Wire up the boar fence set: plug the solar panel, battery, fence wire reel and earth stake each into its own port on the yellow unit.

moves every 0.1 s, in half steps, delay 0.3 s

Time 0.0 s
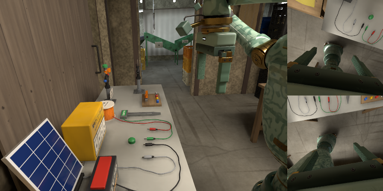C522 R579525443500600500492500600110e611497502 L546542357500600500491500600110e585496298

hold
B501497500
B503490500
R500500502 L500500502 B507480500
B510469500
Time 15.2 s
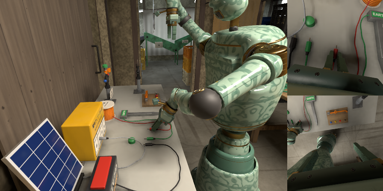C522 R545525524500600500491500600110e576497583 L511627438444582508513500599013e547559366

L424460459500490500500
L410480452500490500500
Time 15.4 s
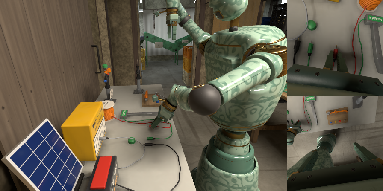C522 R545525524500600500491500600110e576497583 L510622438444582508513500599013e547556365

L404490450500490502500
L404492450498488502500e496488502
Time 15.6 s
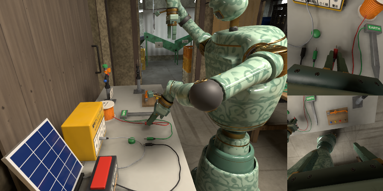C522 R545524524500600500491500600110e576497583 L503616434443582506510500600013e547551363

L408496458498488502500e491490514
L415500468500492502500e489498520
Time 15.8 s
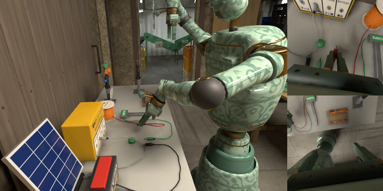C522 R545525524500600500491500600110e576497583 L493615429444582504506500600013e547549362

L421506477500496502500
L429510485
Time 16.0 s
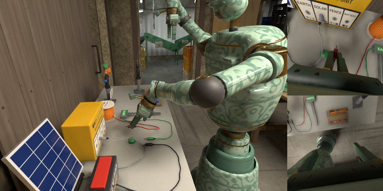C522 R545525524500600500491500600110e576497583 L483614424443582500501500600013e547548362

L444512494
L462510500
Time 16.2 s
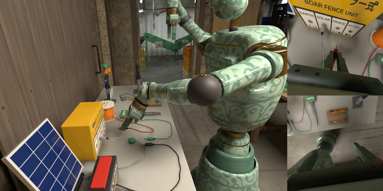C522 R545525524500600500491500600110e576497583 L474614421443582499499500600013e546548364

L482504501
hold
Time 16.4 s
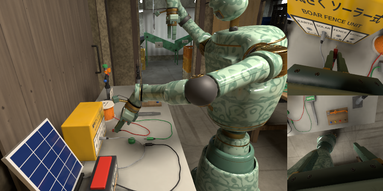C522 R545525524500600500491500600110e576497583 L466616419443582499498500600013e544549367

hold
hold
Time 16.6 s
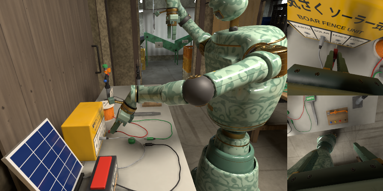C522 R545525524500600500491500600110e576497583 L463617419443582499499500600013e543550370

L492502502
L482502503
L480502503
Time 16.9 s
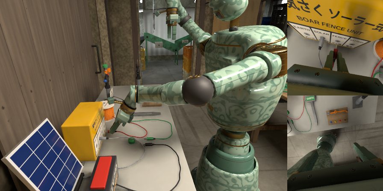C522 R545525524500600500491500600110e576497583 L463617419442582499499500600013e543550371

L480500501
L478498499
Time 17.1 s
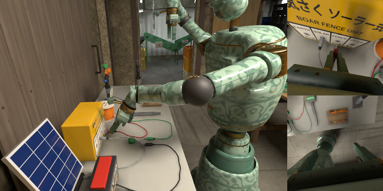C522 R545525524500600500491500600110e576497583 L462617419442582499499501600013e543551371

L472496497
L462496498
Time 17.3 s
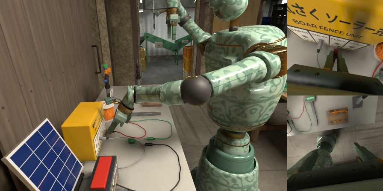C522 R545525524500600500491500600110e576497583 L459617420443582499499500600013e542551373

L454496496
L464498497
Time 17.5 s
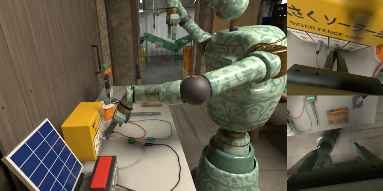C522 R545524524500600500491500600110e576497583 L459617420444583499499500600013e541551375

hold
hold
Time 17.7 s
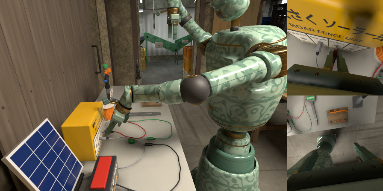C522 R546524524500600500491500600110e576497583 L457617420445583499499501600014e541552377

hold
L492498500
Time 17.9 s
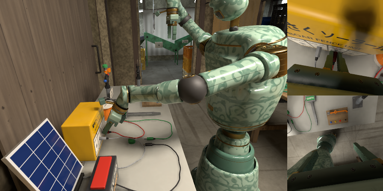C522 R545524524500600500491500600110e576497583 L454617419444583499499501600013e540552378

L498498500500500504511
hold
